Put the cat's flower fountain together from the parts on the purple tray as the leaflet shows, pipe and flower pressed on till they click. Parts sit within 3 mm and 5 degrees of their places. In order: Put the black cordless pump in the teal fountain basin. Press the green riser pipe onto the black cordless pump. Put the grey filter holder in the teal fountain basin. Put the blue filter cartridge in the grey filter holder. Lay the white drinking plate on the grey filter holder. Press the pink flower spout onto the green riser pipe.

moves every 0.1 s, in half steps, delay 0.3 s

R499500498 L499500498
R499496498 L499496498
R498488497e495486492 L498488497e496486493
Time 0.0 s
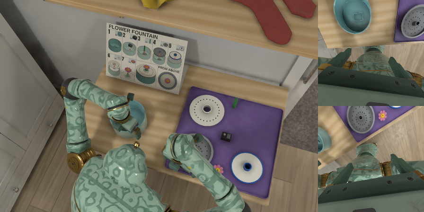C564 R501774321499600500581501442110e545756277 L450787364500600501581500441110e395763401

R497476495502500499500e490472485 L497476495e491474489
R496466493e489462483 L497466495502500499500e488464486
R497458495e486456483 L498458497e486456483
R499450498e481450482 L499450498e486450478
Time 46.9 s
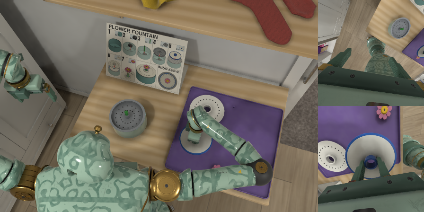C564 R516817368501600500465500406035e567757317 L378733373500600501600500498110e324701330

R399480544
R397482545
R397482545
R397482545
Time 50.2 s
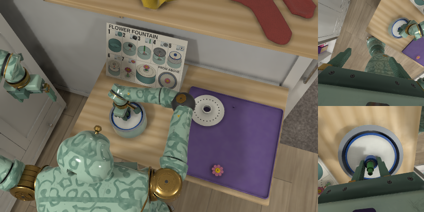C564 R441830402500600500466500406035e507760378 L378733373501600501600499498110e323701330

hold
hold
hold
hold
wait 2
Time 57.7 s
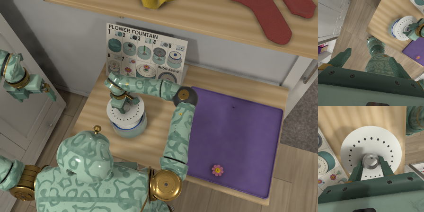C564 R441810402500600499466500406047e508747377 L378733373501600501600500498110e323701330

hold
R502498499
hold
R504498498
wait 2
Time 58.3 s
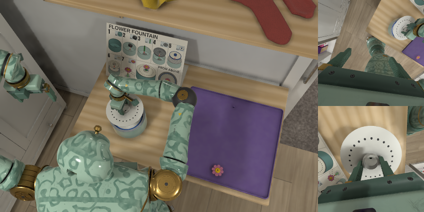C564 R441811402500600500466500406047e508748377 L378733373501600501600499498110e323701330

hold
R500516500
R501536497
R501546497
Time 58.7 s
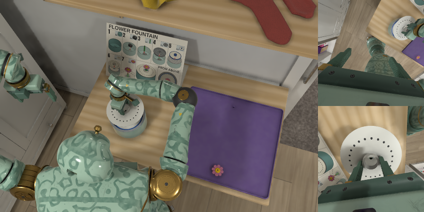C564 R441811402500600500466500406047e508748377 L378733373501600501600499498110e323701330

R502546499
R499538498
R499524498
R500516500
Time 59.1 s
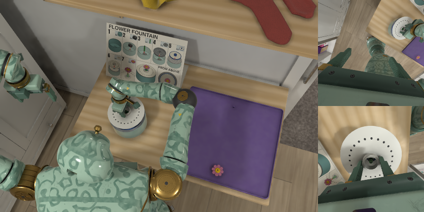C564 R441819402500600500466500406047e508752377 L378733373501600501600499498110e323701330

R500514500
R499514498
R501516497
R501518497
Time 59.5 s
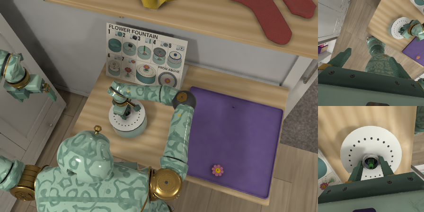C564 R441825402500600500466500406047e508756378 L378733373501600501600500498110e323701330

hold
R499514498
hold
hold
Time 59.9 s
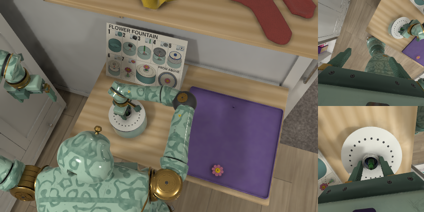C564 R441825402499600500466500406047e508756378 L378733373500600501600500498110e323701330

R501500497
R502486499
R502476499
R502476499
R502484499
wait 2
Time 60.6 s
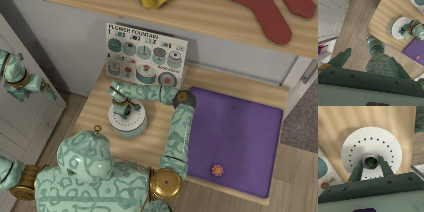C564 R441823402500600500466500406047e508755378 L378733374501600501600499498110e323701330

hold
hold
hold
hold
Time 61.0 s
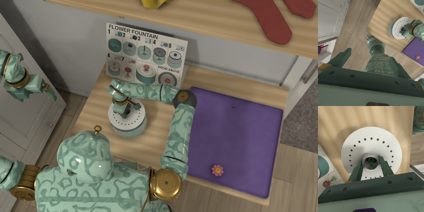C564 R442821402500600500466500406047e509753377 L378733373501600501600500498110e323701330

hold
hold
R499500498
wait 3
R497508499498500492500
R497516499498500486500
R497518499498500487500
R499516498499500494500
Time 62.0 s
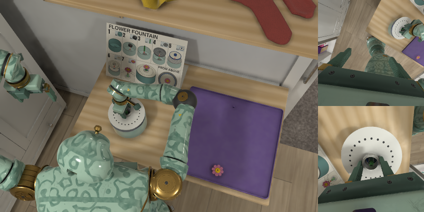C564 R442821402501600500466500406047e509754377 L378733373501600501600499498110e323701330

R502516499
R502516499
hold
R499502498
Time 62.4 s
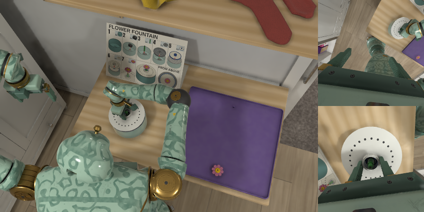C564 R441825402508600498466501406047e503754379 L378733373501600501600499498110e323701330

hold
hold
R499500498500500500519
hold
R500500500
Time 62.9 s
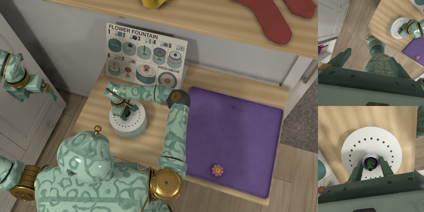C564 R441827401508600498466501406047e503755379 L378733373501600501600499498110e323701330

hold
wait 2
R501482497
R505464497
R526462494
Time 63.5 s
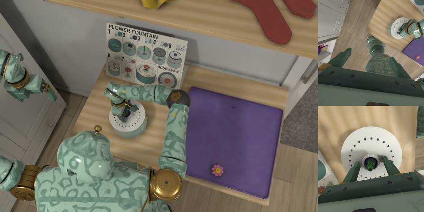C564 R441827402508600498466501406066e503755379 L378733373501600501600499498110e323701330

R551472486
R576484479
R594494470501500502500
R602502464
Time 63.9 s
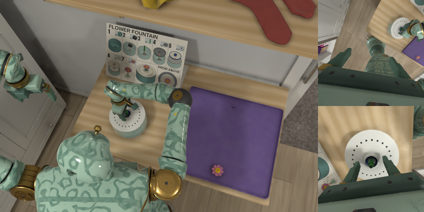C564 R445821401508600498466501406066e509751377 L378733373501600501600499498110e323701330

R603506459498500501500
R601508456498500501500
R600510454499500503500
R598514450
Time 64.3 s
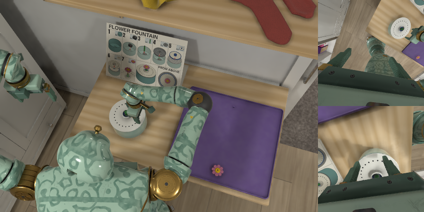C564 R465820394507600499466502406066e530749368 L378733373501600501600499498110e323701330

R595514448498500501503
R594514446500500500500
R593516444501500502500
R592518442
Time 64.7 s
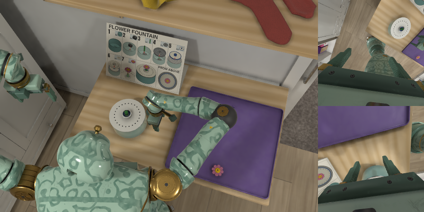C564 R486823384505600499466501406066e549751352 L378733373501600501600499498110e323701330

R591518440498500501500
R589520437
R586520434500500500503
R585520432501500502500
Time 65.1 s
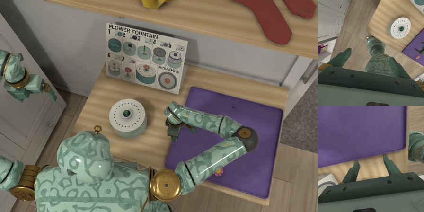C564 R503826374503600500466501406069e561754335 L378733373501600501600499498110e323701330

R584522431
R582524430
R578526427498500501500
R575528426e470522377
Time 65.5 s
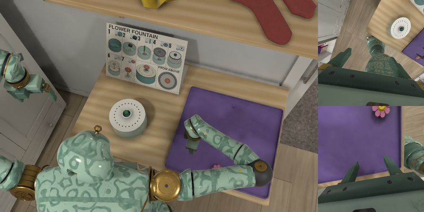C564 R524830358501600501466501406072e568763298 L378733373501600501600499498110e323701330

R568528429
R549528445
R530526466
R515514484
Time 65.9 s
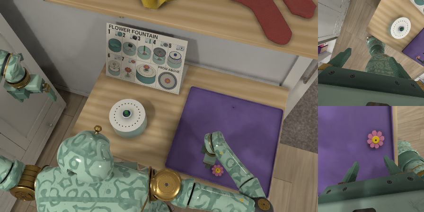C564 R540836343500600500466500406072e562768273 L378733373501600501600499498110e323701330

hold
hold
hold
hold
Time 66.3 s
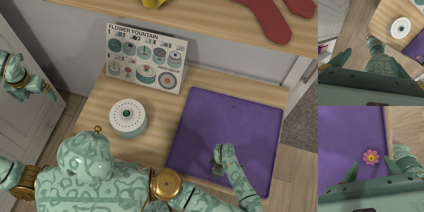C564 R546840336500600500466500406072e560767267 L378733373501600501600499498110e323701330

R499518498
R501536497
R501536497
R499526498e506494508
R499514498501500502500e506490508
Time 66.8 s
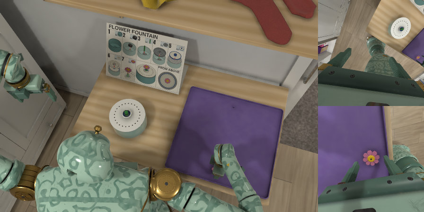C564 R546843336500600500466500406072e561768269 L378733373501600501600500498110e323701330

R500506500501500502460e502488508
R500502500500500500460
R500502500500500500460
R499502498500500500490
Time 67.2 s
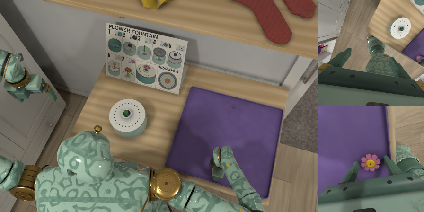C564 R546848336500600500466500406067e562766270 L378733373501600501600500498110e323701330

R499502498500500500490
R499502498500500500490
hold
hold
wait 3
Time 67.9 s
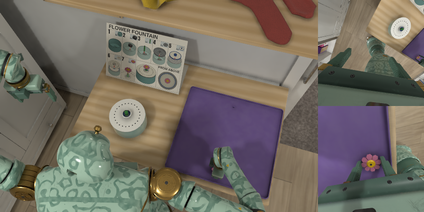C564 R546848336500600500466500406053e562766271 L378733373501600501600499498110e323701330

R500488500
R497474504
R485468519
R468468535
R451466555
R439462567
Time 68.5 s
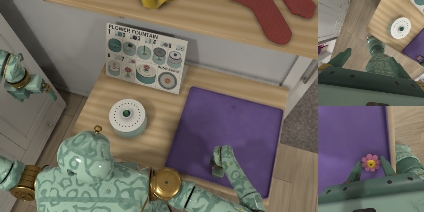C564 R546845337500600500466500406053e562765270 L378733373500600501600500498110e323701330

R432462571
R427464569
R424466568
R423468566
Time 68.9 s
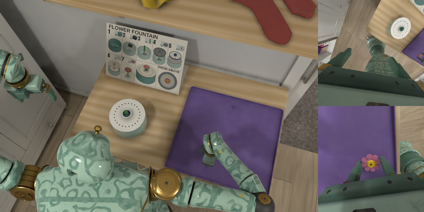C564 R535837349500600500466500406053e566764284 L378733373500600501600500498110e323701330

R421468562
R420468561e476468616
R418468560
R417468558
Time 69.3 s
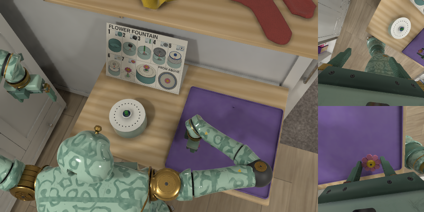C564 R518830364501600500466500406053e568761310 L378733373500600501600500498110e323701330

R412470553
R413470551
R413472549
R410472548501502502500
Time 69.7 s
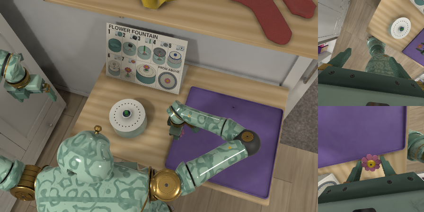C564 R500823376501600500466500406053e561754335 L378733373500600501600500498110e323701330

R409472546
R408474544
R405476542
R405478537
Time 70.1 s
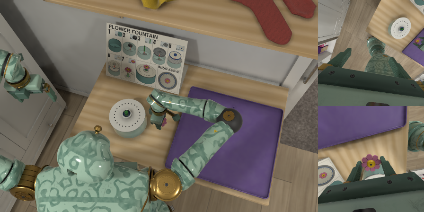C564 R478816388500600499465500406053e543750359 L378733373500600501600500498110e323701330

R406480534
R410486530
R432496520
R459506511
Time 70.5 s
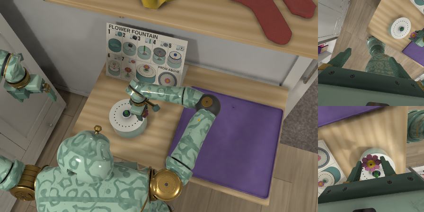C564 R460812396500600499466499406053e529748369 L378733373500600501600500498110e323701330

R482506504
R496502502
R500498500502500499500
hold
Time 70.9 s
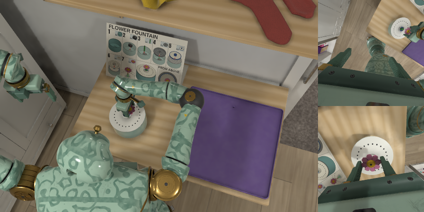C564 R447811399500600499466499406053e515748375 L378733373500600501600500498110e323701330

R500500500
hold
hold
hold
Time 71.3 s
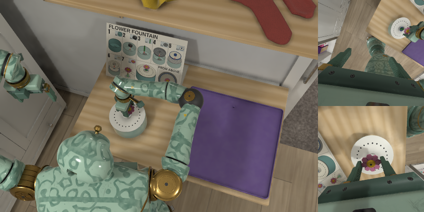C564 R446811399500600500466500406053e514748375 L378733373501600501600499498110e323701330

R488500503
R479504508
R476510509
R477514507
R487514504
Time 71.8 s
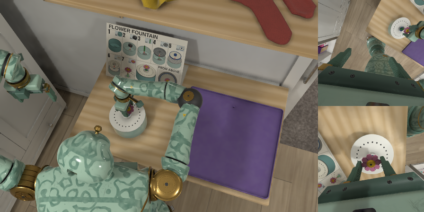C564 R445812400500600500466500406053e513748376 L378733373500600501600500498110e323701330

R496512502
R500512500
R501514497
R501516497
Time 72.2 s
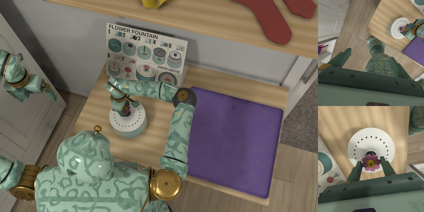C564 R441815402500600500466500406053e508750377 L378733373501600501600500498110e323701330

R500516500
R500510500
hold
hold
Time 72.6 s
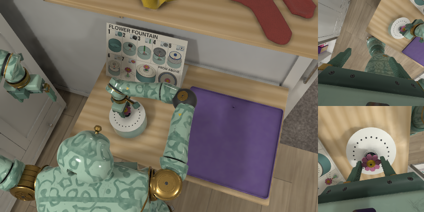C564 R441818402500600500466500406053e508751377 L378733373501600501600500498110e323701330

hold
R500510500
R499512498
R501516497
R502520499
hold
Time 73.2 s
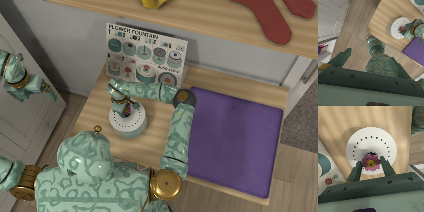C564 R441818402500600501465501406053e508752377 L378733373501600501600499498110e323701330

hold
R499512498
R499506498
R499502498
hold
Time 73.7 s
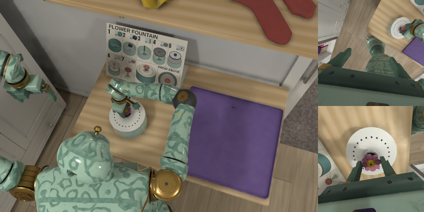C564 R441818402500600501465501406053e508752377 L378733373501600501600500498110e323701330

hold
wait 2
R499502498498500501519
hold
R500500500
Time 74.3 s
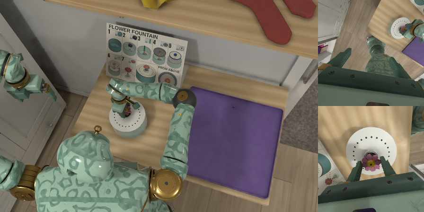C564 R441818402500600501465501406053e508752377 L378733373501600501600499498110e323701330

hold
hold
hold
R501482497
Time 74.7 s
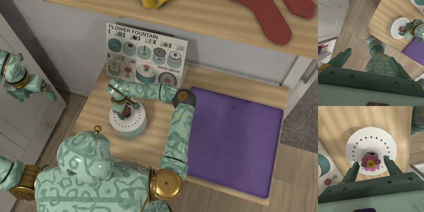C564 R441818402500600500465500406072e508752377 L378733373501600501600499498110e323701330

R502462499
R509444496
R521434492
R536438487
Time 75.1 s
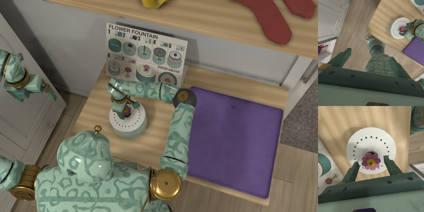C564 R441814402500600500466500406072e509750377 L378733373501600501600499498110e323701330

R547452482
R545470483
R534482488
R518492491
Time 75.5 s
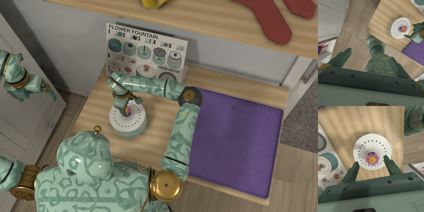C564 R447803400500600501466500406072e513743375 L378733373501600501600499498110e323701330

hold
hold
R500500500
hold
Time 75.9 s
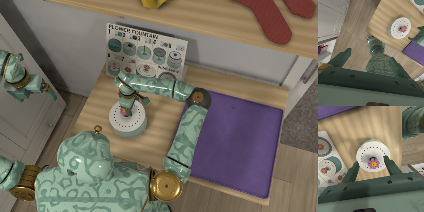C564 R453800397500600500466500406072e520740371 L378733373501600501600499498110e323701330

hold
hold
hold
hold
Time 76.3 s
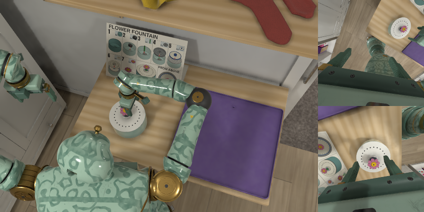C564 R453800397500600500466500406072e520740371 L378733373501600501600499498110e323701330

hold
hold
hold
hold
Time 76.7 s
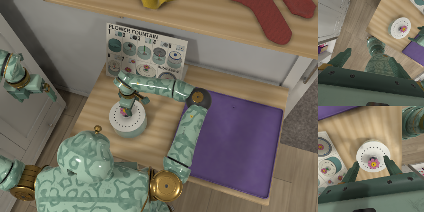C564 R453800397500600500466500406072e520740371 L378733373501600501600500498110e323701330

done
